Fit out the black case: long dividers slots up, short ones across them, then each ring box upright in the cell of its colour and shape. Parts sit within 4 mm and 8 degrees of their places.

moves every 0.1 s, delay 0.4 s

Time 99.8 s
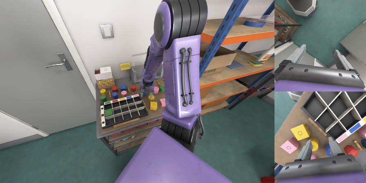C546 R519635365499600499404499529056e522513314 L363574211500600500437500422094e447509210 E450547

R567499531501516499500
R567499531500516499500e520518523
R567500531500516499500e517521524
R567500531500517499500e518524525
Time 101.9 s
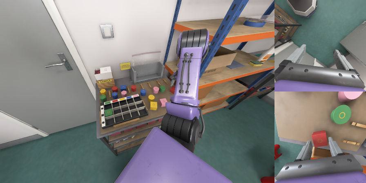C546 R580640394500600500433500575056e548532337 L363574211500600500437500422094e447509210 E450547

hold
R500500499500501500489
hold
hold
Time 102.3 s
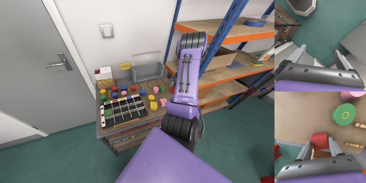C546 R580644394500600500433500575056e548534338 L363574211500600500437500422094e447509210 E450547

hold
R500498500500500500495
R500485500
R499471500500499500500
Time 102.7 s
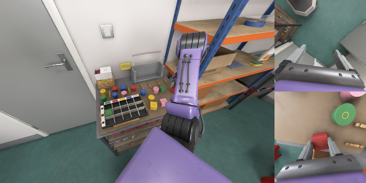C546 R580644394500600500434500575049e548534339 L363574211500600500437500422094e447509210 E450547

R494461497500494500500
R487459493500488500500e482477483
R478467489500481500500e479477482
R470476486499477500500e478478482
R465486484499476501500e476481484
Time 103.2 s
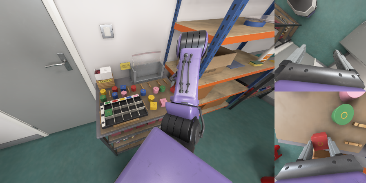C546 R580641394500600500434500575049e547532337 L363574211500600500437500422094e446509210 E450547

R463492483499475501500e476484485
R462497482500475501500
R462499482500475500500
R461500481500475500500
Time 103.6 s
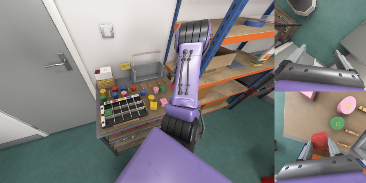C546 R575629391500600500422500563049e542525331 L363574211500600500437500422094e447509210 E450547

R462500482500475500500
R461500482500475500500e482490484
R461500482499475500500e480491485
R461499482499475500500e481491484
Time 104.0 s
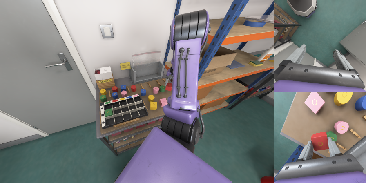C546 R563628385500600500408500539049e535520326 L363574211500600500437500422094e447509210 E450547

R461499482499475500500e487491484
R462500482500475501500e491491483
R462500481500475501500e493492483
R462500481500475501500
